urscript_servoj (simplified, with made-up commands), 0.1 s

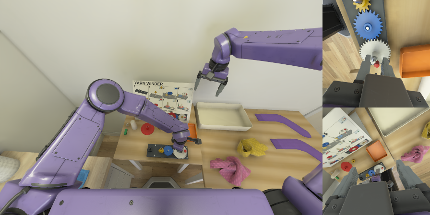R joints 150 27 29 94 116 87 -151, 521 -225 363, 0 0 -100, -42 -91 0, 94. L joints 107 -12 51 97 98 46 -33, 331 -116 69, -6 -13 -99, 91 -42 0, 28. Torso joints 839. Base. Head 0 52. Camera 126 -1 728, 62 0 -79, 0 -100 0
right: servoj([2.6095, 0.4798, 0.5138, 1.6355, 2.0261, 1.5111, -2.6423])
right: rq_move(0)
left: servoj([1.8638, -0.2041, 0.8875, 1.6904, 1.7164, 0.7965, -0.5821])
left: rq_move(180)
set_torso([0.839])
set_base([0.000, 0.000, 0.0000])
set_head([-0.0013, 0.9068])

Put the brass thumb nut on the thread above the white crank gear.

right: servoj([2.6068, 0.4775, 0.5147, 1.6320, 2.0266, 1.5120, -2.6430])
left: servoj([1.9441, -0.1079, 0.8706, 1.7244, 1.7412, 0.8314, -0.3624])
left: rq_move(109)
set_base([0.000, 0.000, 0.0001])
